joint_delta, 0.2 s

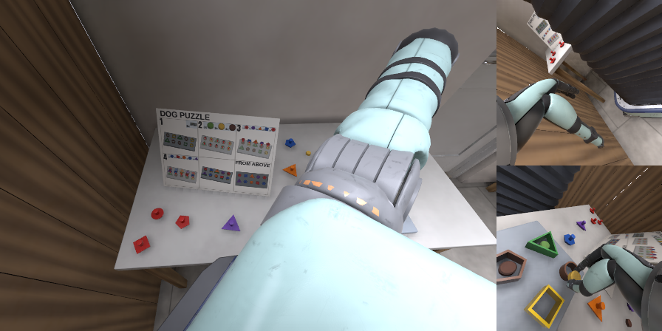R joints -14 102 -77 98 30 49 -11, 53 -514 847, 0 0 -100, 72 70 0, 9, tips 13 24 104, 13 53 105, 5 38 53. L joints -53 15 18 121 93 -81 -64, 67 330 814, 0 0 -100, -62 79 0, 81, tips 13 10 103, 18 -89 104, 3 -90 105. Torso joints 352. Base. Head -55 52. Camera 48 -63 1475, 33 -50 -80, -82 -57 2

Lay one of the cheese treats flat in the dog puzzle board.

R475464487420479570488491t502521492i504478491m500500500 L500500500501500500501500 B500500500
